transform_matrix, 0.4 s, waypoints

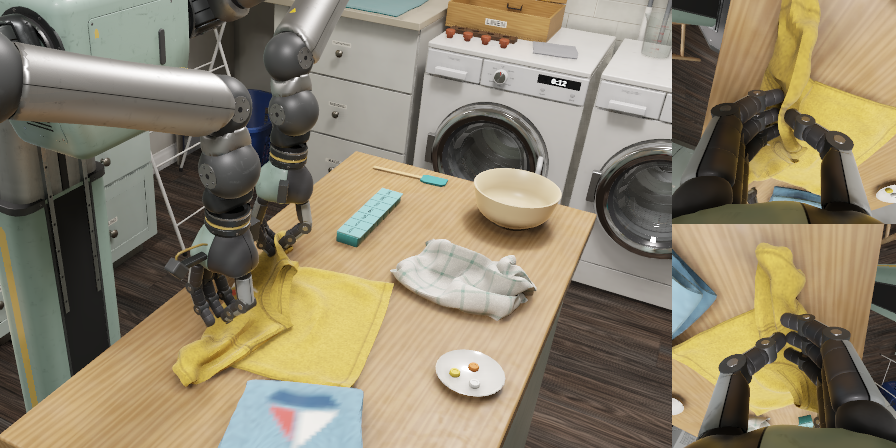R 438 -199 75, -8 3 -100, -98 17 8, 0, tips 0 -6 144, 23 6 146, 0 10 147, -23 5 146. L 399 14 67, -7 -5 -100, 90 42 -8, 2, tips 0 9 143, 23 -10 145, 0 -11 146, -23 -8 146. Base. Camera 926 -889 708, -37 79 -50, 89 45 6
right matrix: -0.175 -0.982 -0.075 0.438 -0.984 0.173 0.031 -0.199 -0.017 0.080 -0.997 0.075; gripper: 0.000; thumb: 0.000 -0.006 0.144; index: 0.023 0.006 0.146; middle: 0.000 0.010 0.147; ring: -0.023 0.005 0.146
left matrix: -0.427 0.902 -0.068 0.399 0.904 0.424 -0.051 0.014 -0.018 -0.083 -0.996 0.067; gripper: 0.002; thumb: 0.000 0.009 0.143; index: 0.023 -0.010 0.145; middle: 0.000 -0.011 0.146; ring: -0.023 -0.008 0.146
base: 0.000 0.000 0.000

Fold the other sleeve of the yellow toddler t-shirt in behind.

right matrix: -0.204 -0.973 -0.107 0.442 -0.979 0.200 0.044 -0.197 -0.022 0.114 -0.993 0.075; gripper: 0.002; thumb: 0.000 -0.011 0.145; index: 0.023 0.008 0.147; middle: 0.000 0.008 0.146; ring: -0.023 0.008 0.147
left matrix: -0.431 0.900 -0.071 0.399 0.902 0.428 -0.052 0.015 -0.016 -0.086 -0.996 0.067; gripper: 0.000; thumb: 0.000 0.006 0.142; index: 0.023 -0.009 0.145; middle: 0.000 -0.008 0.145; ring: -0.023 -0.009 0.145
